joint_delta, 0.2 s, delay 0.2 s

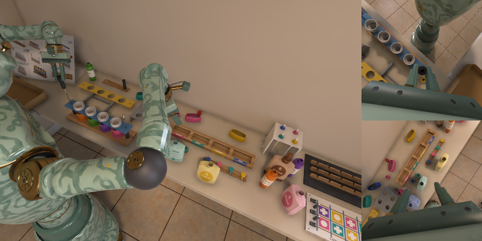R joints 141 54 -117 107 -121 106 44, 505 -326 333, 35 -21 -91, -50 -87 0, 63. L joints 128 69 -112 112 -89 116 -130, 352 287 261, -32 -32 -89, -71 71 0, 19. Torso joints 342. Base. Camera 80 -655 902, 55 39 -74, 65 -76 8

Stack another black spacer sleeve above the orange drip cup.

L480505497508496475508494 B500500500
